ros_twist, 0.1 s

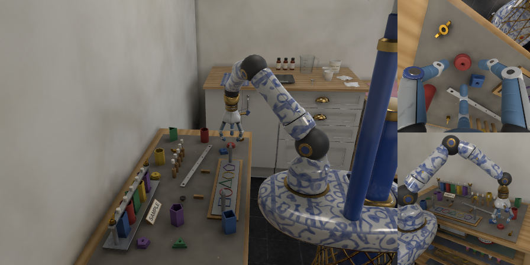R 370 -406 951, 0 -1 -100, -1 100 -1, 60, tips 0 -38 147, 33 19 146, -33 19 146. Base. Camera 253 993 1681, 18 -88 -45, -98 -18 -4

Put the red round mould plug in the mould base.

twist: {linear: {x: 0.007, y: -0.009, z: -0.082}, angular: {x: 0.00, y: 0.00, z: 0.00}}
gripper: {position: 0.058}
thumb: {thumb_x: 0.000, thumb_y: 0.020, thumb_z: -0.005}
index: {index_x: -0.028, index_y: -0.016, index_z: -0.005}
middle: {middle_x: 0.031, middle_y: -0.022, middle_z: -0.002}
cmd_vel: {linear: {x: 0.000, y: 0.000}, angular: {z: 0.00}}
